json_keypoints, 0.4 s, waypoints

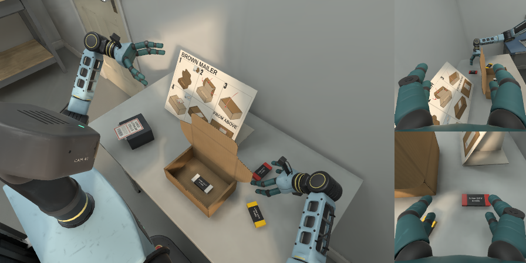R 547 -161 86, 4 71 -70, 100 -6 -1, 99, tips 19 -58 131, 19 58 131, -19 58 131, -19 -58 131. L 474 315 382, 35 -92 -16, -90 -29 -33, 112, tips 19 66 131, 19 -66 131, -19 -66 131, -19 66 131. Base. Camera 109 -294 852, 42 47 -77, 70 -71 -5
{"right": {"points": [542.8, -246.2, 170.1, 487.5, -157.1, 86.5, 606.8, -164.4, 85.3], "thumb": [18.6, -57.8, 131.4], "index": [18.6, 57.9, 131.3], "middle": [-18.6, 57.7, 131.2], "ring": [-18.6, -57.8, 131.2]}, "left": {"points": [431.5, 425.4, 400.8, 414.4, 295.7, 360.5, 533.0, 333.6, 403.6], "thumb": [18.6, 66.1, 131.0], "index": [18.6, -66.2, 131.0], "middle": [-18.6, -66.2, 131.0], "ring": [-18.6, 66.2, 131.0]}, "base": [0.0, 0.0, 0.000]}

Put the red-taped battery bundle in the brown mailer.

{"right": {"points": [587.1, -224.3, 184.4, 534.4, -134.6, 99.8, 653.4, -144.2, 99.7], "thumb": [18.6, -58.0, 131.3], "index": [18.6, 57.6, 131.2], "middle": [-18.6, 57.8, 131.0], "ring": [-18.6, -57.9, 130.9]}, "left": {"points": [431.5, 426.2, 400.6, 414.2, 296.5, 360.3, 532.8, 334.3, 403.5]}, "base": [-0.1, 0.0, 0.000]}
